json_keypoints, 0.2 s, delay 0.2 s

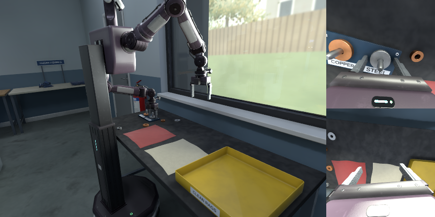R 326 -480 277, 0 0 -100, 0 -100 0, 110. L 363 35 27, 0 0 -100, 0 -100 0, 76. Base. Camera -572 -1106 526, 65 70 -28, 72 -69 -5
{"right": {"points": [326.4, -480.4, 397.1, 326.2, -415.1, 277.3, 326.1, -545.1, 277.0]}, "left": {"points": [362.4, 34.9, 147.1, 362.7, -12.9, 27.0, 362.5, 83.3, 27.2]}, "base": [0.0, 0.0, 0.000]}

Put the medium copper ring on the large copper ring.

{"right": {"points": [326.9, -480.4, 397.1, 326.5, -415.1, 277.2, 326.4, -545.1, 276.9]}, "left": {"points": [359.2, 32.8, 196.0, 359.5, -15.0, 75.9, 359.2, 81.2, 76.1]}}
